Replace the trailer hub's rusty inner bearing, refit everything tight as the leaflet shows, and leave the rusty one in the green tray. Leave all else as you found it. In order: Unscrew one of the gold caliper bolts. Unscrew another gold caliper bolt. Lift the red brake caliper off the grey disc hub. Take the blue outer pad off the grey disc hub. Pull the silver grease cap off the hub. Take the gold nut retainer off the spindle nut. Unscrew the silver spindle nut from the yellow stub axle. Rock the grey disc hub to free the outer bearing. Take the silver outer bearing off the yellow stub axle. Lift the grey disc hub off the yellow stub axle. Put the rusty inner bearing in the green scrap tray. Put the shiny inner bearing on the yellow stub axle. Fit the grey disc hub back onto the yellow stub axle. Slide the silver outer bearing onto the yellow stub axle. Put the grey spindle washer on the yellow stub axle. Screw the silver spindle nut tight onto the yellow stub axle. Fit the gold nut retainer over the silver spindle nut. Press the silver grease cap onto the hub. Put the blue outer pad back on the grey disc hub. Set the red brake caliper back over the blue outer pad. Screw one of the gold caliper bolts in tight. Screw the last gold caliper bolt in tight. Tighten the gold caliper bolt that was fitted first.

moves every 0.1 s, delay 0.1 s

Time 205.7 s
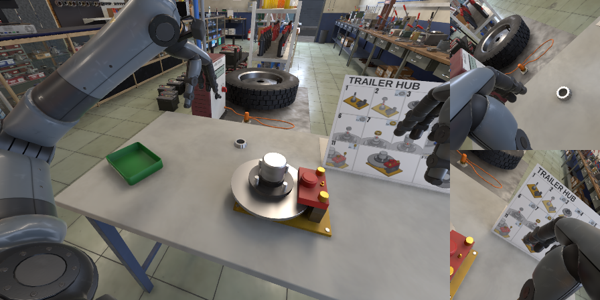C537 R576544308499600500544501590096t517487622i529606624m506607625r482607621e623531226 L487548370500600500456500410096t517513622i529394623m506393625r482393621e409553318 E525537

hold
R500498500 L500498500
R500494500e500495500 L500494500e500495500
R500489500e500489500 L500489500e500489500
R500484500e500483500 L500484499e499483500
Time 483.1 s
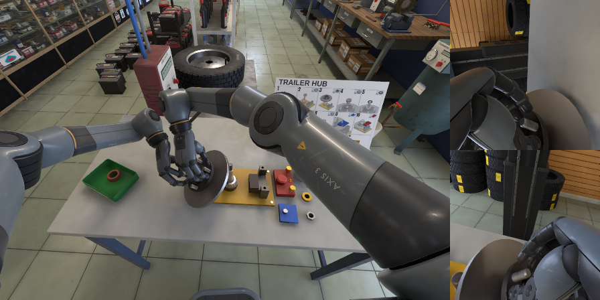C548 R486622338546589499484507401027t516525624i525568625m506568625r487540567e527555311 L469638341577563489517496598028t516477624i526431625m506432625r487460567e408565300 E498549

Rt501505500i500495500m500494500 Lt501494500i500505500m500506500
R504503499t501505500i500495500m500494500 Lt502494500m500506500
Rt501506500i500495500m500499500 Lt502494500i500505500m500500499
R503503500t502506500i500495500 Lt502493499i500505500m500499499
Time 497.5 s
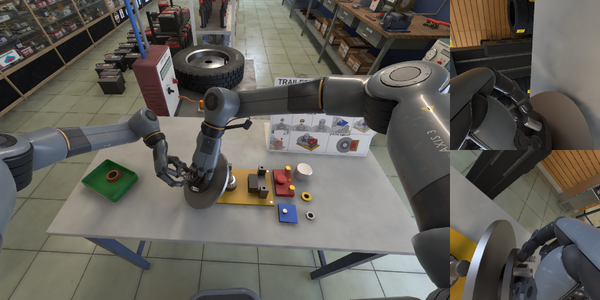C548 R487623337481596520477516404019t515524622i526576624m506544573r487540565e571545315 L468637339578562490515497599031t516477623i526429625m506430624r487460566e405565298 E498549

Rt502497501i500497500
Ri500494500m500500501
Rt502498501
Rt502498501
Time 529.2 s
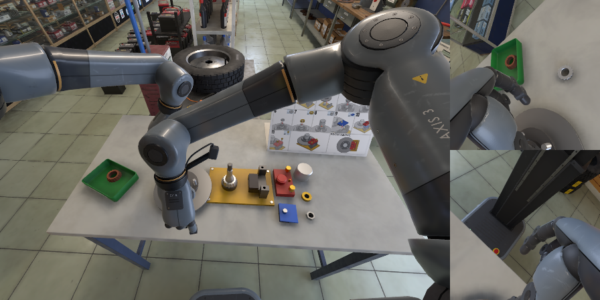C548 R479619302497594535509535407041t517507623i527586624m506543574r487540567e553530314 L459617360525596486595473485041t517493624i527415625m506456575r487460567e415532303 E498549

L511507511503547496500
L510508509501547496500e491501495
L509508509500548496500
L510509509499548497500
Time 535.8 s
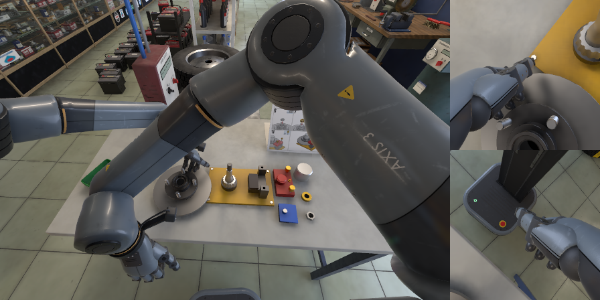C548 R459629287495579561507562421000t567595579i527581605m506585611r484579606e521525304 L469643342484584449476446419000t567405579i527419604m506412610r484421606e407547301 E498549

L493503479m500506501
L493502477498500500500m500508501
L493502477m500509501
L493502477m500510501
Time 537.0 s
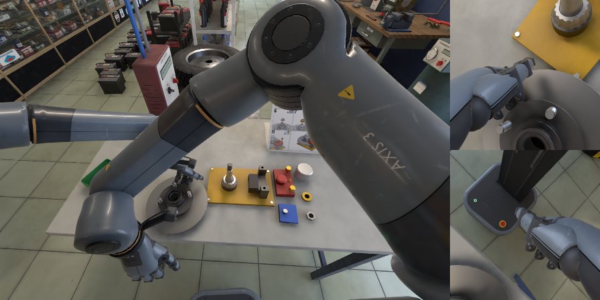C548 R459629287495579561507561421000t567595579i527581605m506585611r484579606e521525303 L465644329484584448475446419000t567405579i527419604m506416612r484421606e400544295 E498549

R500499497
Lm500509497
hold
Lm500508497
hold
L499500495
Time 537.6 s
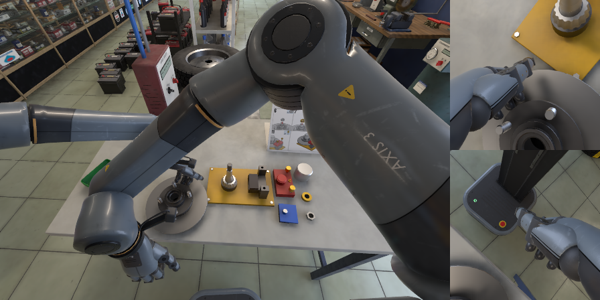C548 R459629287495579561507561421000t567595579i527581605m506585611r484579606e521525303 L465644329484584448475446420000t567405579i527419604m506416610r484421606e400545295 E498549

L497500489
L495499482
L493500477m500508499
L493500476m500509499e494494493
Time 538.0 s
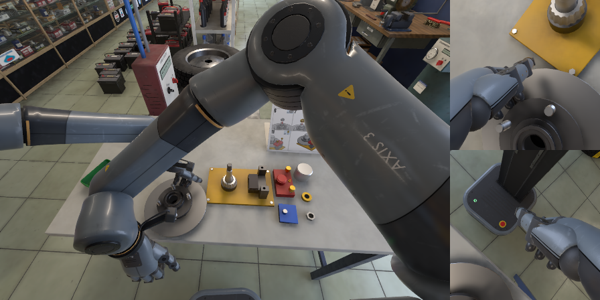C548 R459629286495579561507561421000t567595579i527581605m506585611r484579606e521525303 L463644324484584449475446419000t567405579i527419604m506413610r484421606e397543292 E498549

L493501476
L493502475m500512499
R499499498 L492502474m500513499
L492502475m500514499
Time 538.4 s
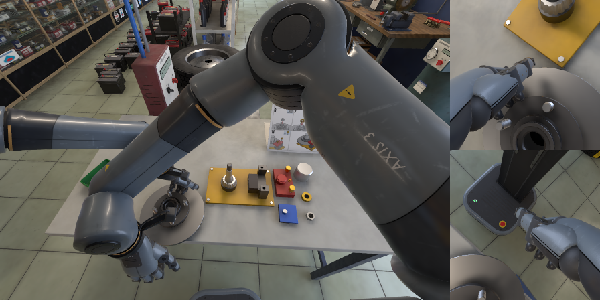C548 R459629286495579561507561421000t567595579i527581605m506585611r484579606e521525303 L461643317484585449475447419000t567405579i527419604m506412610r484421606e394541289 E498549

L494501482m500514499
Lm500514499
L499501493
Lm500512498
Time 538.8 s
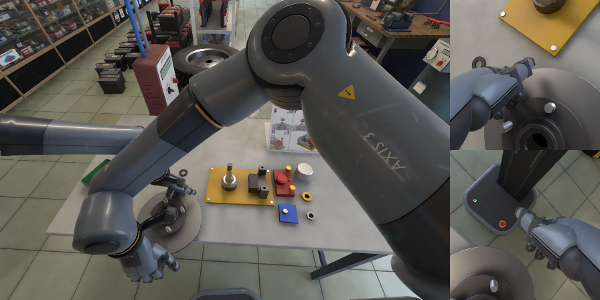C548 R459629287495579561507561421000t567595579i527581605m506585611r484579606e521525303 L460644314484584449475446419000t567405579i527419604m506416611r484421606e393541288 E498549

hold
Lm500509498
hold
Lm500507498
R501503503 L500498503m500506498
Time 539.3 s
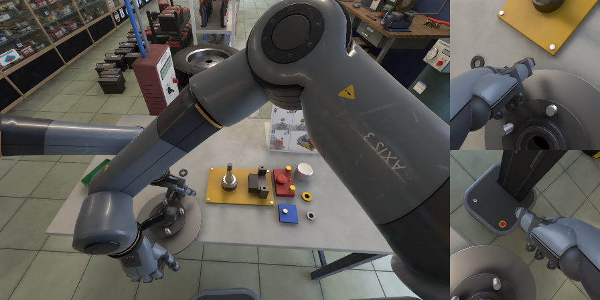C548 R459629287495579561507561421000t567595579i527581605m506585611r484579606e521525303 L460644314484584448475446420000t567405579i527419604m506419611r484421606e393541288 E498549

R502508510499500500500 L500496512499498500500m500505498
R503511515 L499495520500492500500m500502499
R503512518498500500500 L497497524500485500500m500494501
R503513518 L496498525499480500500m500492502
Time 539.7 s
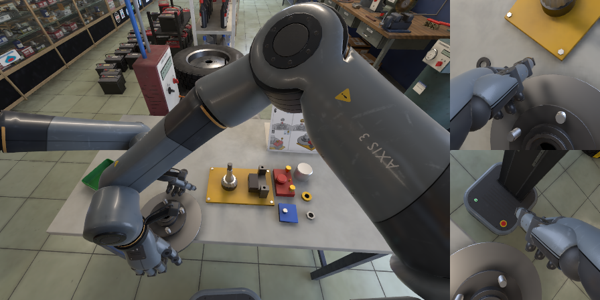C548 R460633292495580560507561421000t567595579i527581605m506585611r484579606e524529307 L460642321488584447482445418000t567405579i527419604m506423609r484421606e395542290 E498549

R503514515499500500500 L495499524499477500500
R502514510499500500500 L496503517499482500500
R501513504 L498509508500491500500
R500512500 L499513502500496500500
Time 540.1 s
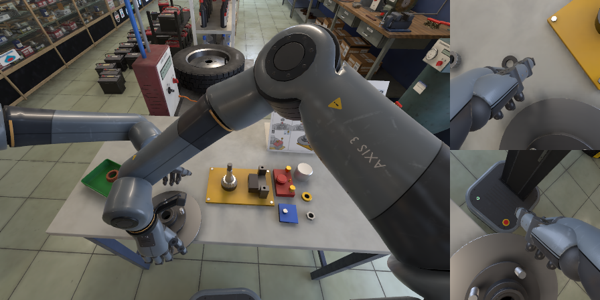C548 R461639297495581558507559419000t567595579i527581605m506585611r484579606e525534308 L459643329504583444506444418000t567405579i527419604m506416611r484421606e396544291 E498549

R500509500 L499513500
R500506500 L500510500
R500506499
R500506499
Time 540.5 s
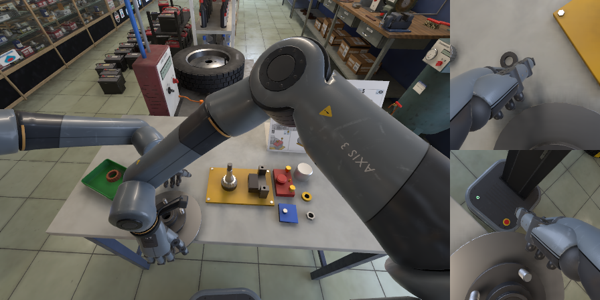C548 R461642298495581559507559419000t567595579i527581605m506585611r484579606e524536308 L458648329505582444508443418000t567405579i527419604m506416611r484421606e397546292 E498549

R500506499
R500506500
R500506500
R500506500
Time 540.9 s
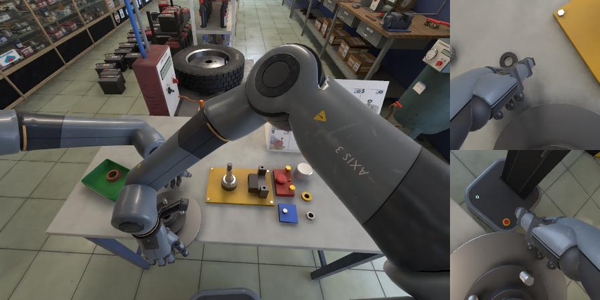C548 R461645298495581558507559419000t567595579i527581605m506584611r484579606e523538308 L458648330505583444508444418000t567405579i527419604m506416611r484421606e397546292 E498549

R501508501 L500500500
R501508502
Rm500505502
R500506503
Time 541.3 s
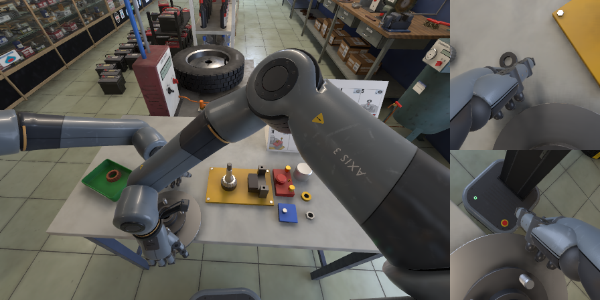C548 R461646297494582557507557418000t567595579i527581605m506580609r484579606e523539309 L458648330505583444508444418000t567405579i527419604m506416611r484421606e396546293 E498549

Rm500507503
Rm500508503
Rm500509504
hold
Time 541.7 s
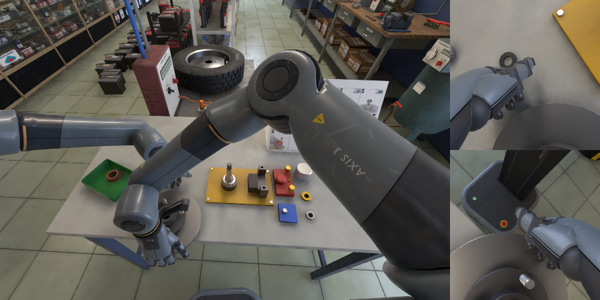C548 R460646297494582556507557418000t567595579i527581605m506581610r484579606e523539309 L458648330505583444508444418000t567405579i527419604m506416611r484421606e396546293 E498549

Rm500510503 L498500502
Le500496500
Rm500510502
hold
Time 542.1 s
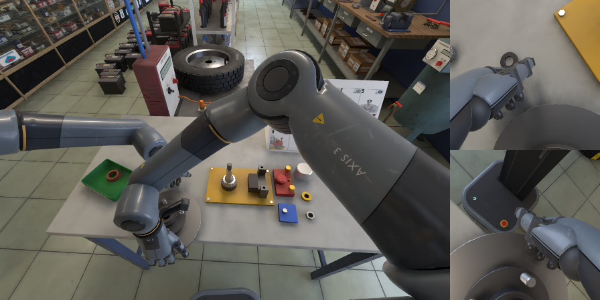C548 R461646297494582556507557418000t567595579i527581605m506583611r484579606e523539309 L458648330505583444508444418000t567405579i527419604m506416611r484421606e397545293 E498549

hold
R500507501m500510502
R500509501
R500510501
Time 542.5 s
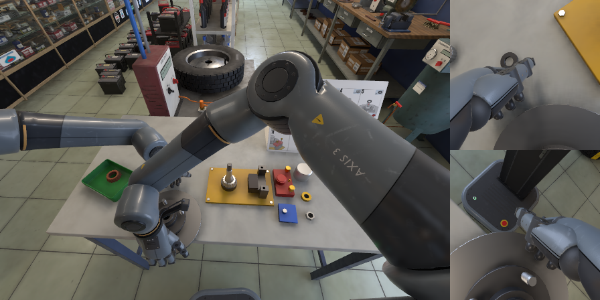C548 R460647297494582557507557418000t567595579i527581605m506584611r484579606e523540309 L458648330505583444508444418000t567405579i527419604m506416611r484421606e397545293 E498549

R500509501
R501509501
R501509501m500507502
hold
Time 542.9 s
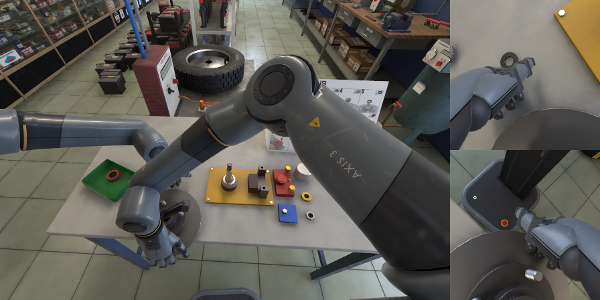C548 R461649298494582557507557418000t567595579i527581605m506586611r484579606e523541309 L458648330505583444508444418000t567405579i527419604m506416611r484421606e397545293 E498549

Rm500506502
hold
Rm500505502
R500506501 L500500500
Rm500505501 L500500496
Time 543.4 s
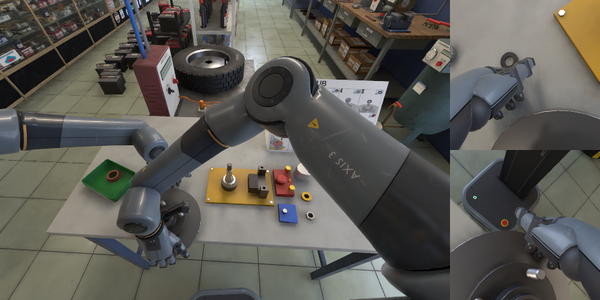C548 R461649297494582557507557418000t567595579i527581605m506586612r484579606e522541309 L458648330505583444508444418000t567405579i527419604m506416611r484421606e397545293 E498549

R501507501m500505501 L501500492
Rm500505501 L501501490
L501501490
L501500490
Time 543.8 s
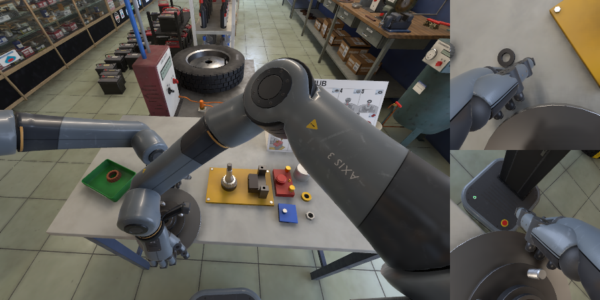C548 R461650297494582557507557418000t567595579i527581605m506585611r484579606e522542309 L458648326505583444508444418000t567405579i527419604m506416611r484421606e396545292 E498549

L501500490
L501500490
Rm500505501 L501500491
L500500494
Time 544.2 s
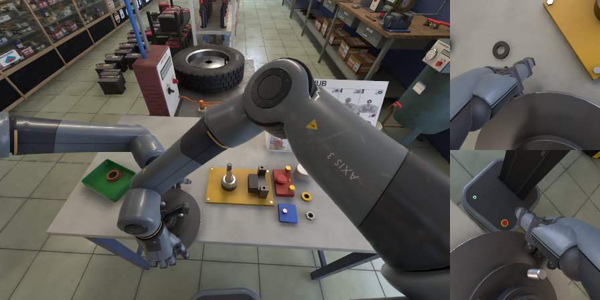C548 R461650297494582557507557418000t567595579i527581605m506585611r484579606e522542309 L459648322505583444508444418000t567405579i527419604m506416611r484421606e394544290 E498549

L500501498
Rm500505502
hold
R500504502
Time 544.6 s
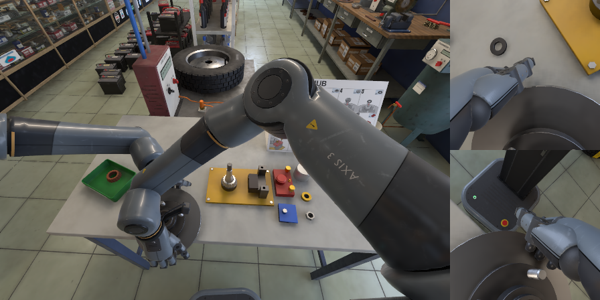C548 R461650297494582557507557418000t567595579i527581605m506584611r484579606e522542309 L459648320505583444508444418000t567405579i527419604m506416611r484421606e394544290 E498549

R500502502
R501500502
R501499502
R501498502 Lr500501499
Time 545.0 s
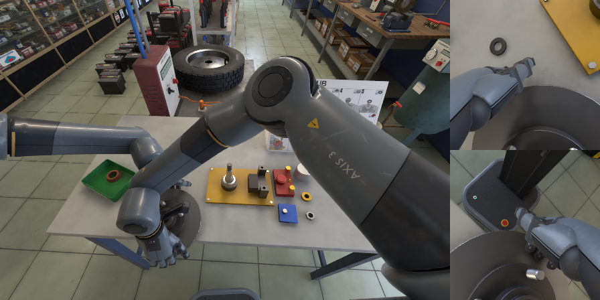C548 R461649297494582557507557418000t567595579i527581605m506586612r484579606e523541308 L459649320505583444507443418000t567405579i527418604m506416611r484420606e395544290 E498549

R501497501m500503501 Li500501500r500502499
R500496500 L500498500501500500500
R500495500m500500499 Li500502500
R500495499m500498499 Li500503500r500504498
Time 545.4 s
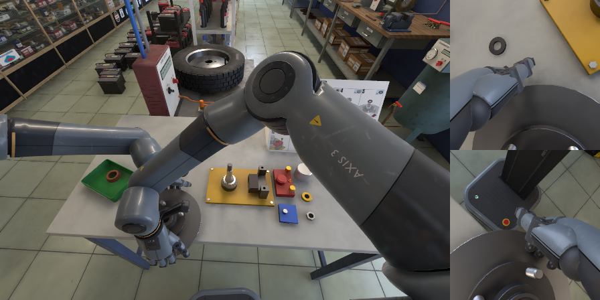C548 R461647297495581558507558419000t567595579i527581605m506588612r484579606e523539308 L459649320505582443507443418000t567405579i527417605m506416611r484419607e394544289 E498549

Rm500497499
Rm500497499 Lr500505498
Li500503499
Lr500505498
R501499498 Li500503499r500505497
R501499490
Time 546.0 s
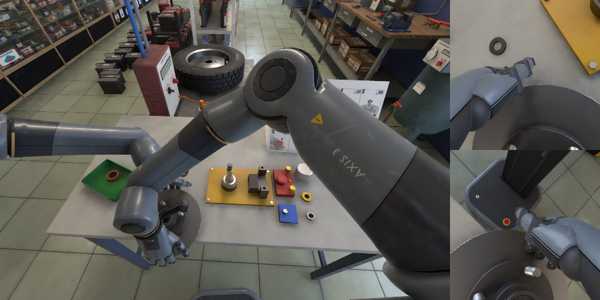C548 R461646297495581559507559419000t567595579i527581605m506585611r484579606e523538308 L459649320506582443507443418000t567405579i527419605m506416611r484420606e394544289 E498549

R501499483 Lr500505497
R501499479
R500500480
R501506484
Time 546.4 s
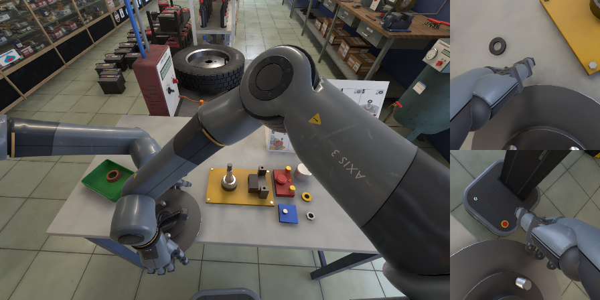C548 R461646291495581559507559420000t567595579i527581605m506585611r484579606e520537306 L459649320506582444507443418000t567405579i527419605m506416611r484421605e394544290 E498549

R501513490e495511499
R500518496e500520503 Lr500504499
R500519498e502525504
R501520499e505526505
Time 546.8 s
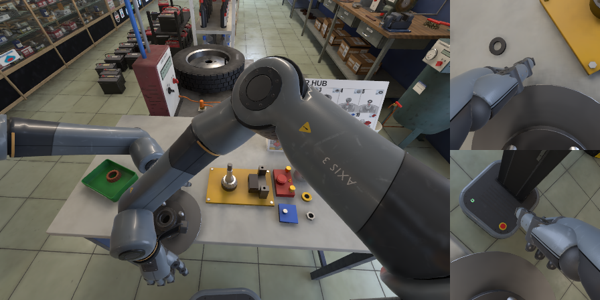C548 R461652287495581559507559419000t567595579i527581605m506585611r484579606e519544306 L459649320506582444507443418000t567405579i527419605m506416611r484421605e394544290 E498549

R500518501e504524504
R500512505e505519503
R500506509e508513504
R500501511e508508504 Li500501499
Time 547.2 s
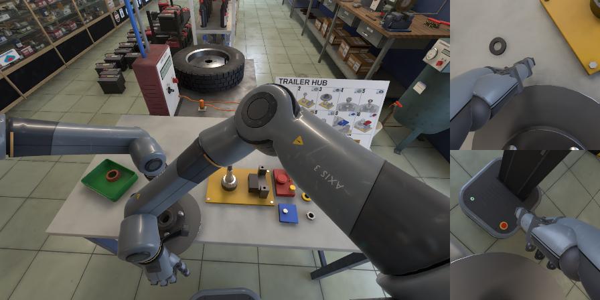C548 R461659289495581559507559419000t567595579i527581605m506585611r484579606e521552308 L459648320506582444507443418000t567405579i527420605m506416611r484421606e394544290 E498549

R500500512e508509504
R499500512e509509504
R499499511e507507503
Re503504501
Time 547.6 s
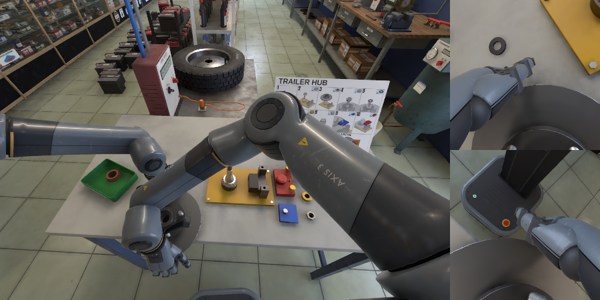C548 R461658294495581558507559419000t567595579i527581605m506585611r484579606e525555309 L459648320505582443507443418000t567405579i527419604m506416611r484421606e394544289 E498549

R500500501
hold
hold
R500498499
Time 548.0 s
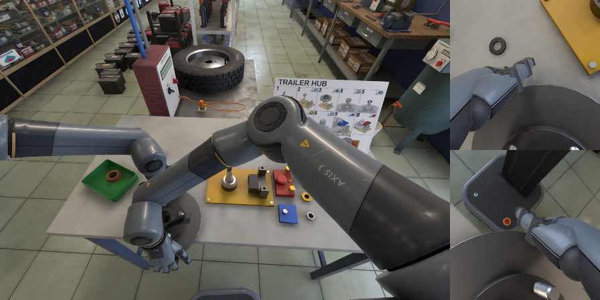C548 R460659295495581558507559419000t567595579i527581605m506585611r484579606e525557309 L459649320505582444507443418000t567405579i527419604m506416611r484421606e394545290 E498549

R500497499 Li500501500
R501494499
R501492499 Lr500505498
R500490499
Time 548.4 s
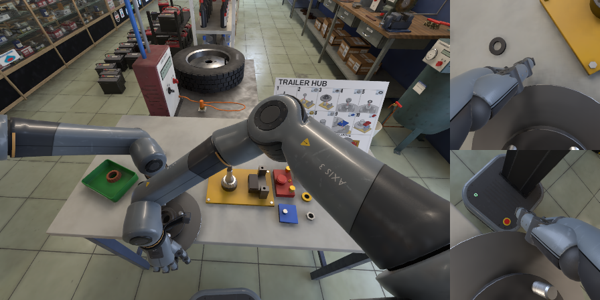C548 R461658295495581559507559419000t567595579i527581605m506585611r484579606e526555310 L459649320505582444507443418000t567405579i527419605m506416611r484421606e394544290 E498549

R500489499
R500486498i500498499
R500483498r500496499 L501494499i500504498
R500481497i500494498 L502492499
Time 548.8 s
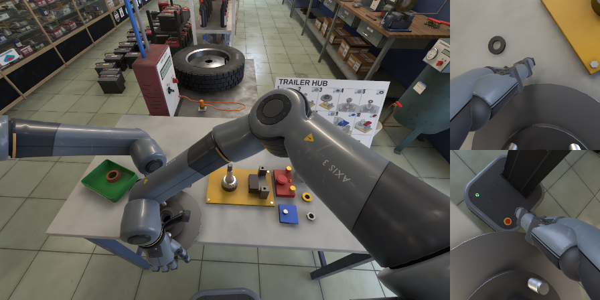C548 R461654295495580560508560420000t567595579i528585606m506585611r484583607e526552309 L459650319506582443507442419000t567405579i527416606m506416611r484420606e395545289 E498549

R501482498i499493497r501493498
R501484500i499492497r501492497 L502493500i499506498
R501486502 L502493503r501507497
R500489505i499491497r501491497 L502494506i499506497r501507496
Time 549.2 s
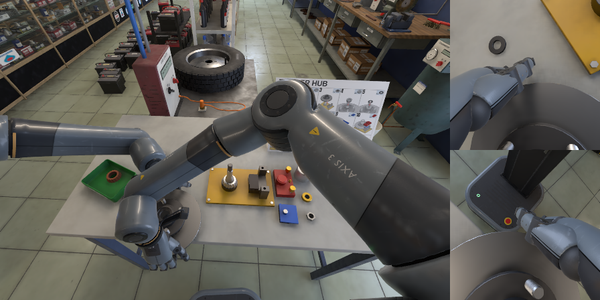C548 R461649296495580560508560420000t567595579i528585606m506585611r484583607e527549310 L459649320506582443507442419000t567405579i527417605m506416611r484419606e395545289 E498549

R501491508i499491496r501491497 L502494508i499507497r501508496
R501492511r501491496 L502494510
R501493513r501491496 L503493512
R501494514i499492497 L503494513
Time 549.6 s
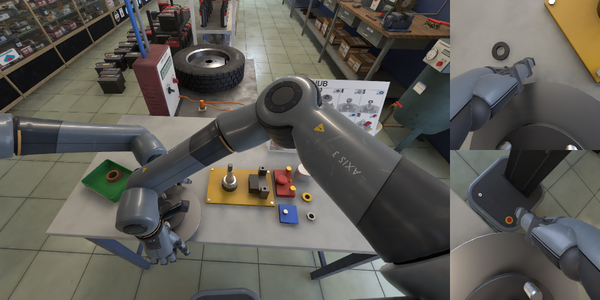C548 R461648300495580560508560420000t567595579i527582604m506585611r484581606e529549311 L459649324506582442507442419000t567405579i527418605m506416611r484420605e397546291 E498549

R502495514r501492497 L503494512i499506498
R502494512 L502494511i499507498
R501494510r501492497 L502493509r501508497
R501494507 L502493505
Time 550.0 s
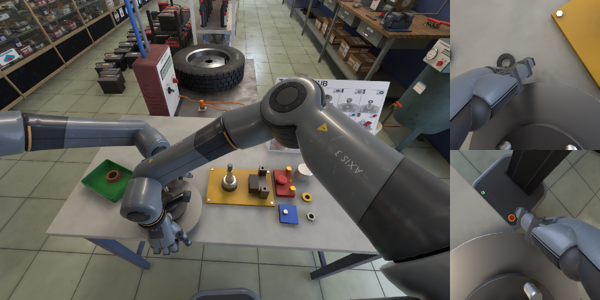C548 R461648305495580559508560420000t567595579i527581604m506585611r484579605e531550311 L460649330506581442507442419000t567405579i527419605m506416611r484420605e398547293 E498549

R501494503 L502494502
Ri499493498
R500493500i499494498
L502493498
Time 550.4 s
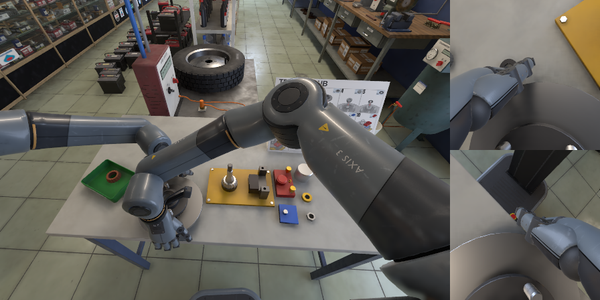C548 R461648307495580559508560420000t567595579i527580604m506585611r484579605e531550311 L460650332506582442507442419000t567405579i527419605m506416611r484421605e399548293 E498549

hold
Ri499494499
R501492499 L502491498
R501489499 L502489497
R500484499 L502485497
R500481499 L502481497
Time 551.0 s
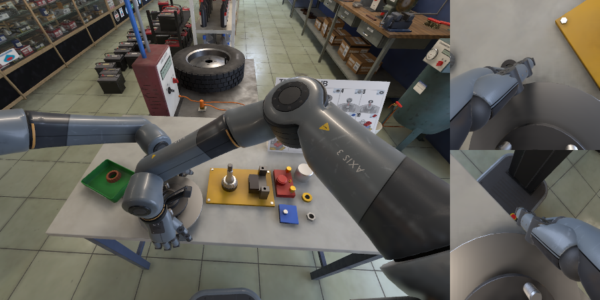C548 R462647307495580559508560420000t567595579i527581605m506585611r484579605e532549311 L460648332506582443507442419000t567405579i527419605m506416611r484421605e398547293 E498549

R500477500i500494498 L502476498
R501474500499500501500 L502473498
R501470500i500495498 L502470498
R500468499 L502468497r501508498e498482494
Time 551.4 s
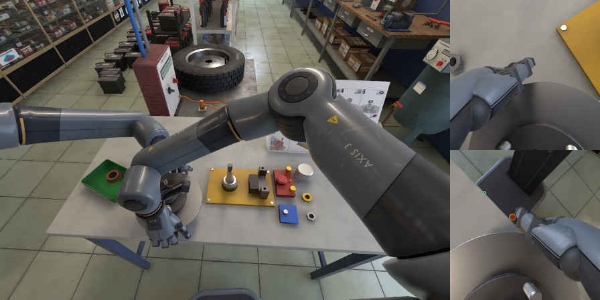C548 R462640307495580560508560420000t567595579i527581605m506585611r484579605e534544312 L460641332506582443507442419000t567405579i527419605m506416611r484421605e397543291 E498549

R500467499 L502467497
R501467499 L502466497
R501467500 L503466498r501507497
R502467500 L503467498i499506497r501506497
